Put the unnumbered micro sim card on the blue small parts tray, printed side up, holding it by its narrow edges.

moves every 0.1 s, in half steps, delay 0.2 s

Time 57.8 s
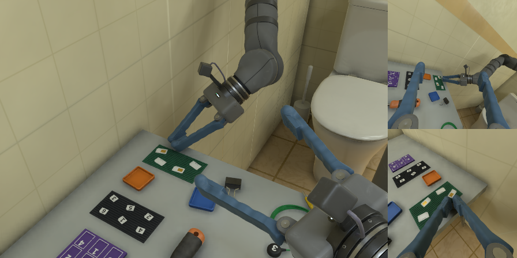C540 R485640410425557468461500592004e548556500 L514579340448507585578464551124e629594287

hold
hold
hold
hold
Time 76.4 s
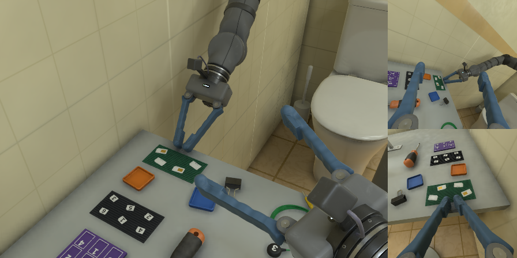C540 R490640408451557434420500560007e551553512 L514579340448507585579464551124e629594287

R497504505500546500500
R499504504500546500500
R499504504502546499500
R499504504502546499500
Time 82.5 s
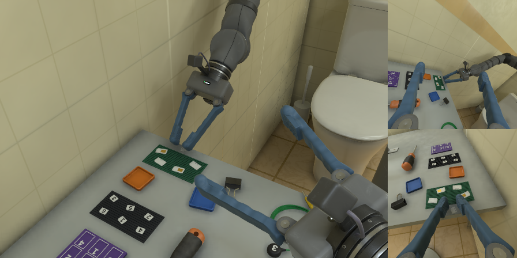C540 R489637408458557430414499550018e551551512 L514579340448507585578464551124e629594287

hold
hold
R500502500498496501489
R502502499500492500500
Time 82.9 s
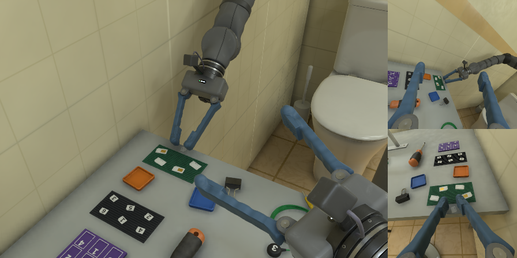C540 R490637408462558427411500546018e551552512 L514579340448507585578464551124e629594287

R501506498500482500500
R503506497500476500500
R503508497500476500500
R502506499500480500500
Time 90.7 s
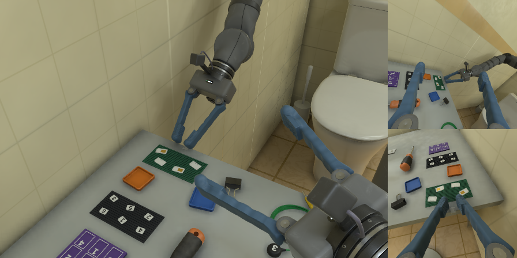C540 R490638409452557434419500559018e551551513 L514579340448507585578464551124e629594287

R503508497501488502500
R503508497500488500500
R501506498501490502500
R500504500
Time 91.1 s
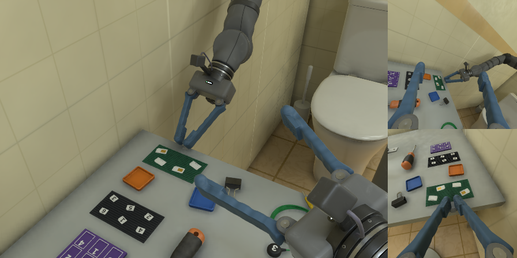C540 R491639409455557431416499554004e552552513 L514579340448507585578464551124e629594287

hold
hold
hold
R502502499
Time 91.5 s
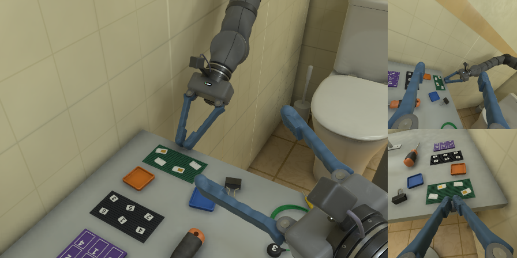C540 R491639409456557430415498552004e552553513 L514579340448507585578464551124e629594287

R502506499
hold
R500506500
R500504500502498499500
R501504502502496499500
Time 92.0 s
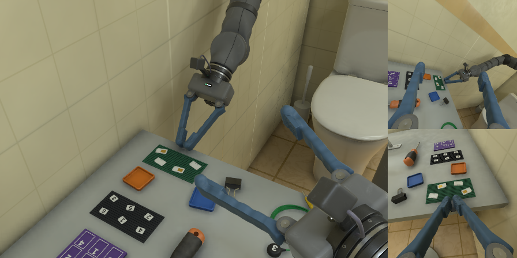C540 R491640409456557430415498552002e552554513 L514579340448507585578464551124e629594287

R503504503499494498500
R504504505500494500500
hold
hold
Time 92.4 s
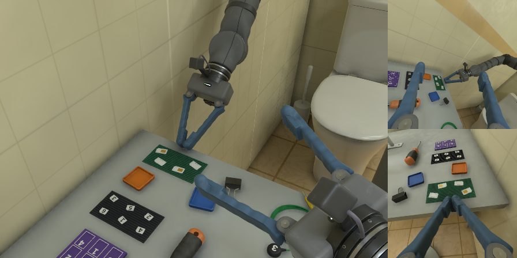C540 R491640409458557429413499550000e552554514 L514579340448507585578464551124e629594287

hold
R501502502
R501500502
R501498502499500498506
R501494502499502498500
R498490501499504496512
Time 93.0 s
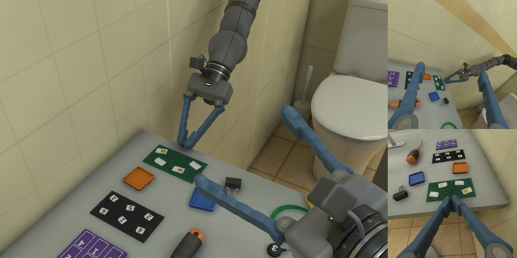C540 R491640409459557429413498549000e552554514 L514579340448507585578464551124e629594287

R498488501
R497488503499504498500
R497492503500504500500
hold
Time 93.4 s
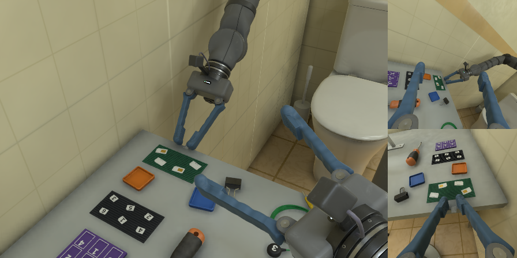C540 R491638409458557429414500551018e552552514 L514579340448507585578464551124e629594287

hold
hold
R502500501497500503500
R502500501491500505500
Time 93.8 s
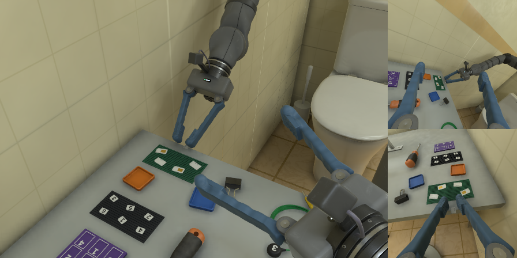C540 R491637410457557430415500552018e552551514 L514579340448507585578464551124e629594287

R507500504484500511500
R508498508475500515500
R512500511470500519500
R511502516467500522500
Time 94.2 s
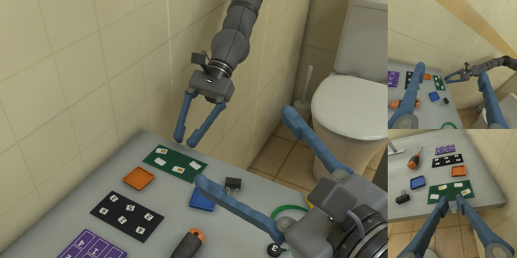C540 R492637410454548425415500552018e557561520 L514579340448507585578464551124e629594287

R506504515471502521500
R502508516478502517500
R501510512
R500512506
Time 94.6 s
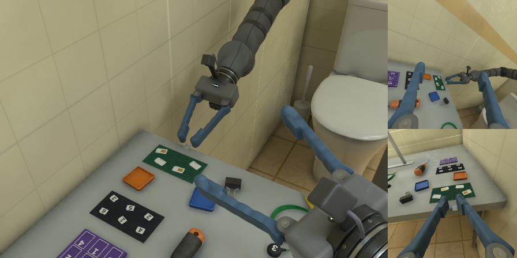C540 R493638412451533419415499552018e572586526 L514579340448507585579464551124e629594287

R501512502
R499512498
R499508498
R499504496498500501497
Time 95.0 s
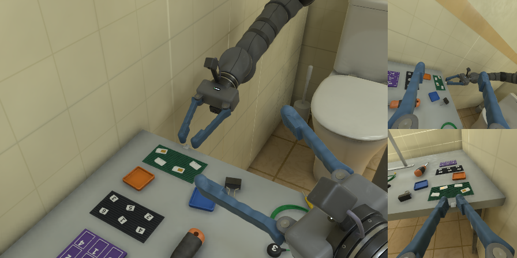C540 R493640413450530419415499552018e577592525 L514579340448507585578464551124e629594287

R499502496
hold
hold
hold
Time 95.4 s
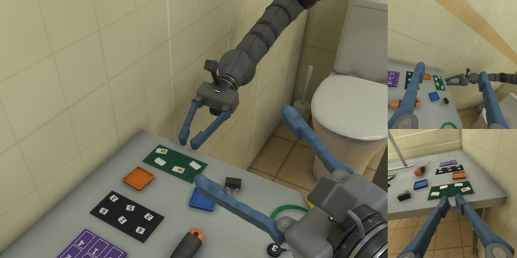C540 R493641412450529418415499552015e577593525 L514579340448507585578464551124e629594287

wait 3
R499500498500500500497
hold
R497500497
hold
hold
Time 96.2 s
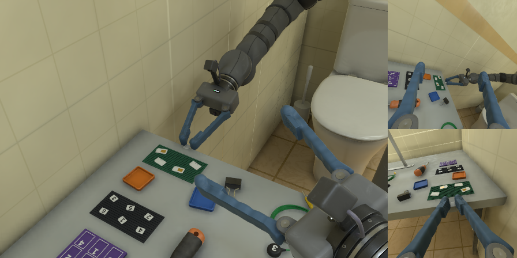C540 R493641412450529418415499552012e577593524 L514579340448507585578464551124e629594287

hold
R498500499500500500497
hold
hold
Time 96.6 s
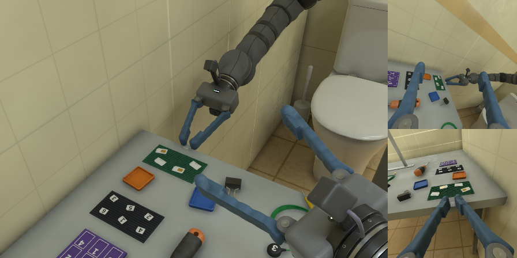C540 R493641412450529418415499552011e577593524 L514579340448507585579464551124e629594287

hold
hold
R499500498500502500496
R499500498500502500508
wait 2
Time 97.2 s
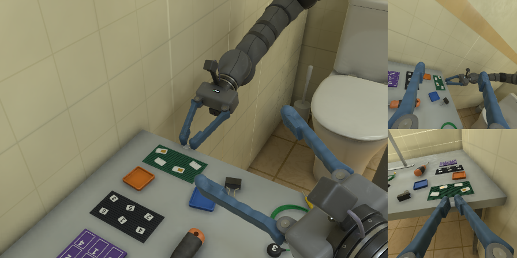C540 R493641412450529419415499552010e577593525 L514579340448507585578464551124e629594287

hold
hold
hold
hold
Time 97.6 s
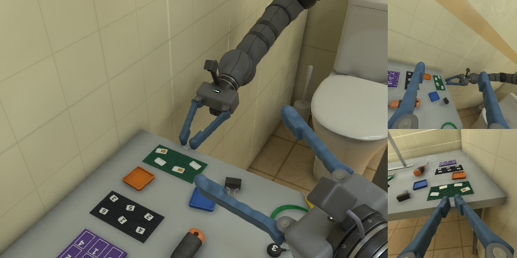C540 R493641412449529419415499553011e577593525 L514579340448507585578464551124e629594287

R499498498
R499496498
R500490500
R501484498500498500500
R503474489504496499500
R507466475510494497500
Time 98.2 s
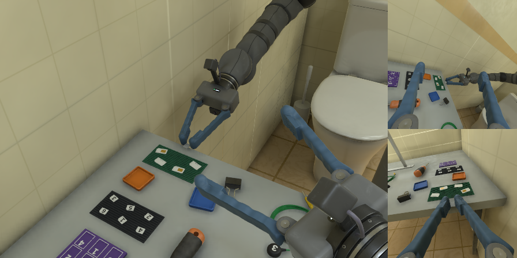C540 R493639412449529419415499553011e576592525 L514579340448507585578464551124e629594287

R514464448517490493500
R522468423522486490500
R527476403525482487500
R527486397527482486500
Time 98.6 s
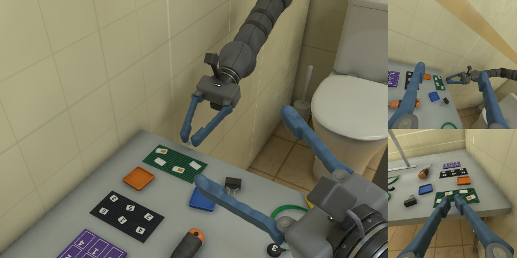C540 R495633404454536418412498548011e565577523 L514579340448507585578464551124e629594287

R526496393530482487500
R523504392530482487500
R518512395528482490500
R514518404526484489500
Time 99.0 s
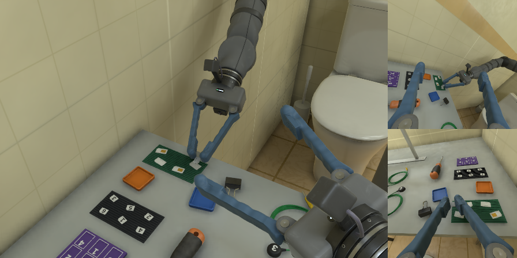C540 R500632386466550421408498538011e549555504 L514579340448507585579464551124e628594287

R506522427521488492500
R502520449515492494500
R499514473
hold
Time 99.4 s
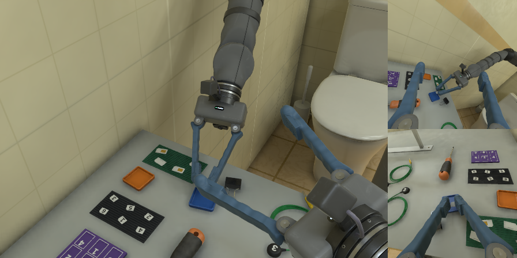C540 R501635373475562425405499531011e544544482 L514579340448507585579464551124e628594287

hold
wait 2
R502504499
R504510499
R504512499
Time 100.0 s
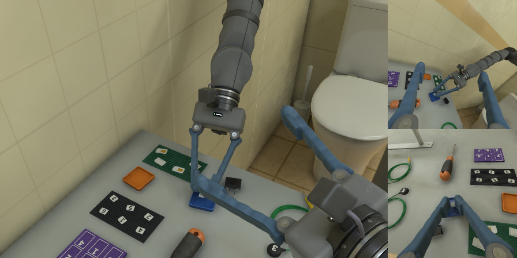C540 R501636371476563426405499530011e544543479 L514579340448507585578464551124e629594287

R502514499
R500512500
R500510500
R500506500
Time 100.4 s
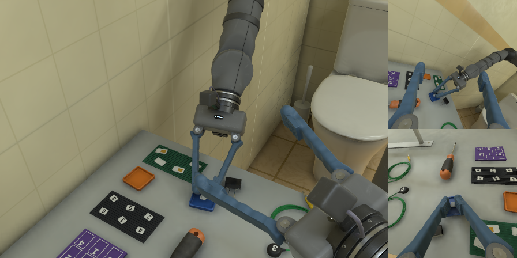C540 R502638371476563426405499530011e544546479 L514579340448507585578464551124e629594287

R500506500
hold
R500506500
R500500500
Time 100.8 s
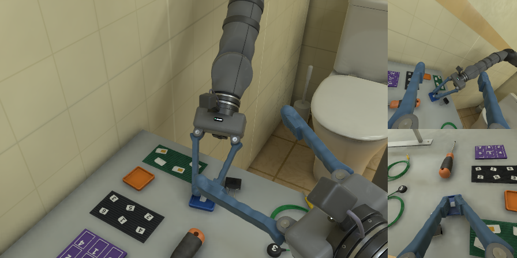C540 R502639371476563426405499530011e544546479 L514579340448507585578464551124e629594287

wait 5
R500500500500500500510
R502500499500500500504
hold
hold
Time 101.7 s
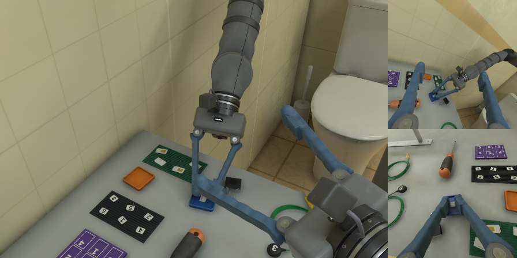C540 R502639371476563426405499530011e544546479 L514579340448507585578464551124e629594287

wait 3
R500498500
R500494500
R500486500
R501478502500500500509
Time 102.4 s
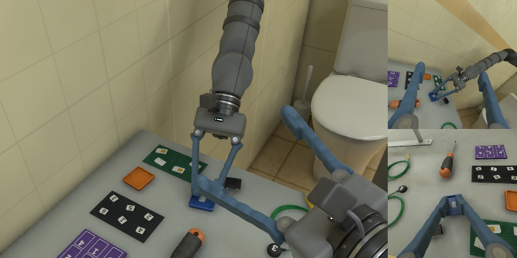C540 R502638371476563426405499530015e544546479 L514579340448507585578464551124e629594287

R503466510
R506454521500500500519
R514444535
R520436550500500500525
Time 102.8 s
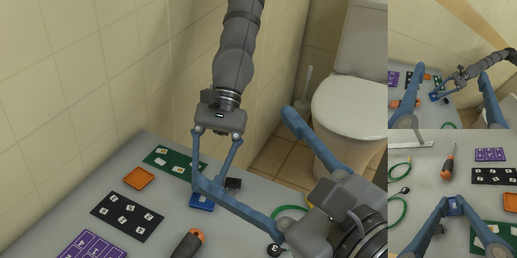C540 R502634373476563426405499530015e544541481 L514579340448507585579464551124e629594287

R525438557
R525446557
R522460548
R516472535
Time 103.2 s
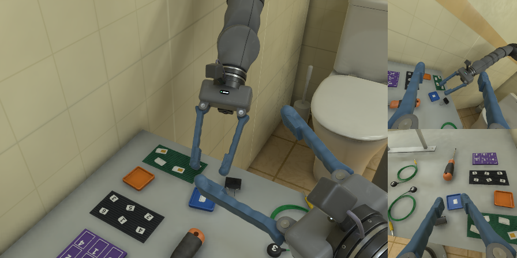C540 R506623381475563426405499531040e545530490 L514579340448507585579464551124e629594287

R510484520
hold
hold
hold
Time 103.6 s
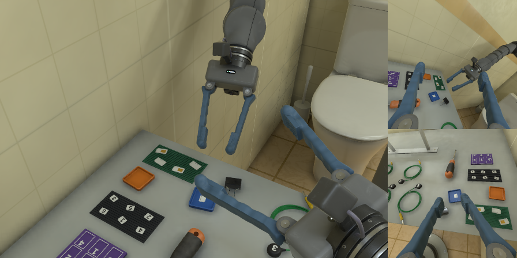C540 R508620386476563426405499530040e546526495 L514579340448507585579464551124e629594287

hold
hold
hold
hold
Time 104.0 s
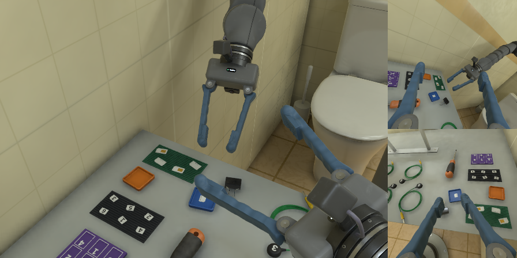C540 R508620386476563426405499530040e546526495 L514579340448507585578464551124e629594287

hold
hold
hold
hold
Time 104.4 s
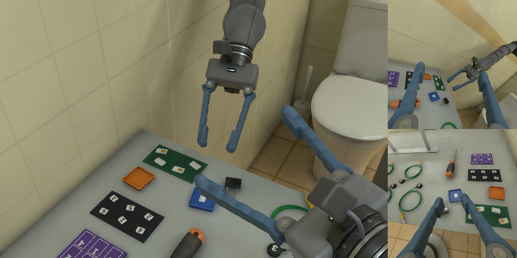C540 R508620386476563426405499530040e546526495 L514579340448507585578464551124e629594287

done
